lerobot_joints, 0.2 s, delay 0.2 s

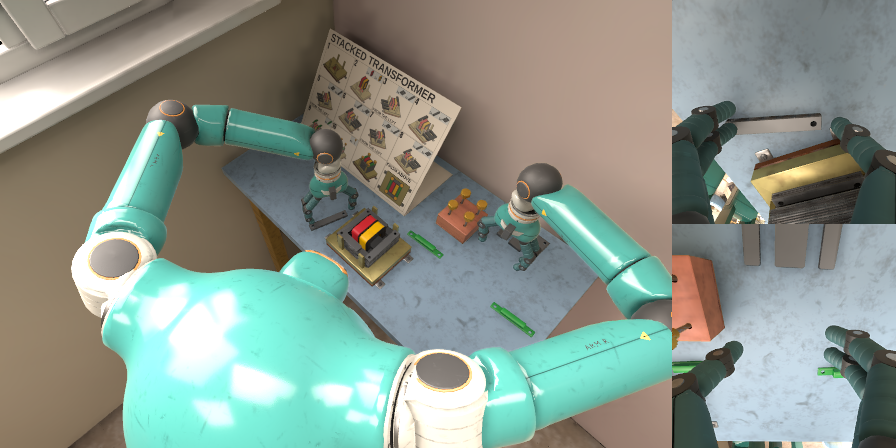R joints 65 72 -61 102 -95 83 -24, 450 -312 74, -1 0 -100, -38 -92 0, 78, tips 0 -48 145, 12 47 147, -12 47 147. L joints 87 43 -88 95 -93 73 19, 448 101 28, -1 2 -100, 62 -79 -2, 91, tips 0 54 146, 12 -53 147, -12 -54 147. Torso joints 485. Base. Camera -96 -183 916, 48 24 -84, 37 -93 -6
{"right_j1.pos": 65.4, "right_j2.pos": 71.5, "right_j3.pos": -61.4, "right_j4.pos": 101.7, "right_j5.pos": -94.5, "right_j6.pos": 83.5, "right_j7.pos": -23.7, "right_grip.pos": 62, "right_thumb_x.pos": 0.0, "right_thumb_y.pos": -48.2, "right_thumb_z.pos": 145.4, "right_index_x.pos": 11.5, "right_index_y.pos": 46.6, "right_index_z.pos": 146.9, "right_middle_x.pos": -11.5, "right_middle_y.pos": 46.8, "right_middle_z.pos": 146.8, "left_j1.pos": 87.1, "left_j2.pos": 43.4, "left_j3.pos": -88.3, "left_j4.pos": 95.5, "left_j5.pos": -93.4, "left_j6.pos": 73.2, "left_j7.pos": 18.5, "left_grip.pos": 72, "left_thumb_x.pos": 0.0, "left_thumb_y.pos": 54.3, "left_thumb_z.pos": 145.5, "left_index_x.pos": 11.5, "left_index_y.pos": -53.0, "left_index_z.pos": 146.8, "left_middle_x.pos": -11.5, "left_middle_y.pos": -53.9, "left_middle_z.pos": 146.7, "t1.pos": 484.7, "forward.pos": 0.0, "left.pos": 0.0, "turn_left.pos": 0.0}

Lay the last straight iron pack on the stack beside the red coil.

{"right_j1.pos": 65.4, "right_j2.pos": 71.5, "right_j3.pos": -61.4, "right_j4.pos": 101.6, "right_j5.pos": -94.6, "right_j6.pos": 83.5, "right_j7.pos": -23.7, "right_grip.pos": 62, "right_thumb_x.pos": 0.0, "right_thumb_y.pos": -47.8, "right_thumb_z.pos": 145.4, "right_index_x.pos": 11.5, "right_index_y.pos": 46.9, "right_index_z.pos": 146.9, "right_middle_x.pos": -11.5, "right_middle_y.pos": 46.5, "right_middle_z.pos": 146.8, "left_j1.pos": 88.8, "left_j2.pos": 44.6, "left_j3.pos": -87.1, "left_j4.pos": 96.7, "left_j5.pos": -91.6, "left_j6.pos": 75.0, "left_j7.pos": 18.5, "left_grip.pos": 72, "left_thumb_x.pos": 0.0, "left_thumb_y.pos": 54.6, "left_thumb_z.pos": 145.9, "left_index_x.pos": 11.5, "left_index_y.pos": -53.4, "left_index_z.pos": 146.8, "left_middle_x.pos": -11.5, "left_middle_y.pos": -53.4, "left_middle_z.pos": 146.7, "t1.pos": 484.8, "forward.pos": 0.0, "left.pos": 0.0, "turn_left.pos": 0.0}
